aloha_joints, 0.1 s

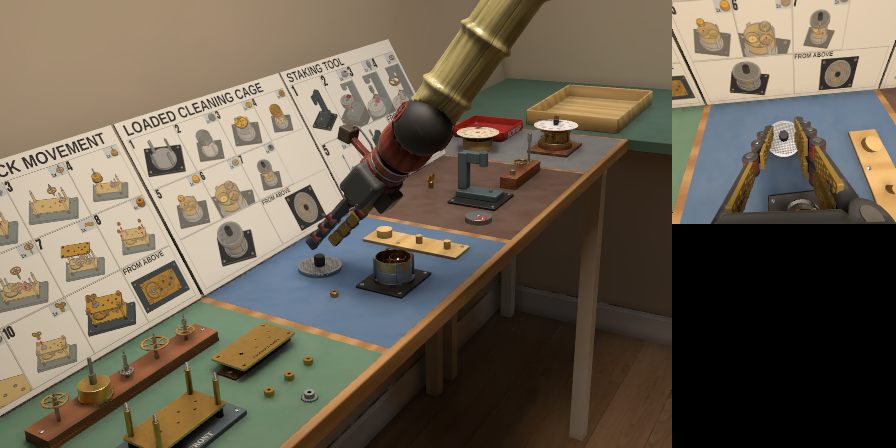R joints -18 37 25 81 -93 23 -60, 817 135 66, 65 -21 -73, -30 -95 1, 34. Torso joints 266. Base. Camera 367 1272 562, 33 -87 -37, -94 -33 -5
[-0.307, 0.651, 0.439, 1.420, -1.624, 0.409, -1.040, 0.26, 0.266, 0.000, 0.000, 0.000]

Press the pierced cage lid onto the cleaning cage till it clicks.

[-0.301, 0.681, 0.452, 1.385, -1.654, 0.402, -1.020, 0.26, 0.266, 0.000, 0.000, 0.000]
